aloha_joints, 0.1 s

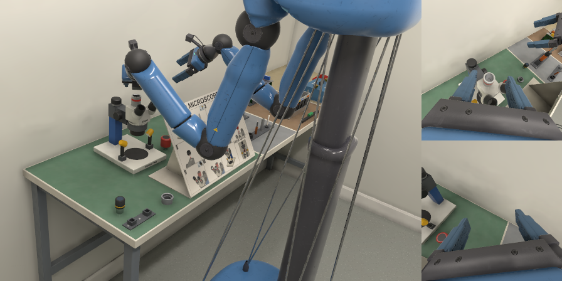R joints -10 5 125 0 -80 150, 579 -121 279, 75 14 -64, 47 -80 38, 94. L joints 16 7 128 47 -100 141, 522 179 315, 54 -60 -59, -74 -68 1, 60. Torso joints 740. Base. Camera -452 1243 857, 47 -76 -46, -81 -57 11
[0.283, 0.128, 2.234, 0.824, -1.743, 2.456, 0.64, -0.178, 0.089, 2.186, 0.007, -1.401, 2.621, 1.00, 0.740, 0.000, 0.000, 0.000]

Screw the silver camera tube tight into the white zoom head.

[0.276, 0.125, 2.243, 0.819, -1.743, 2.461, 0.64, -0.171, 0.085, 2.190, 0.014, -1.400, 2.617, 1.00, 0.740, -0.008, -0.024, 0.043]
